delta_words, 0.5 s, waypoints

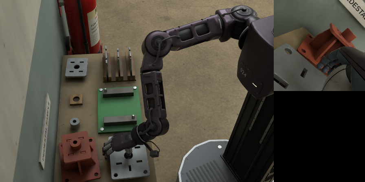R -59 1060 607, -24 97 -3, -96 -24 -12, 56, tips 13 5 105, 18 74 106, 3 74 105, -10 75 102, -23 76 91. Base. Camera 1088, 1 76 65, 100 -1 0

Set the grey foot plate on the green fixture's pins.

R down 1 tipleft 3 close 15t500506500i500493500m500490500r500490500l500490500 B500500500
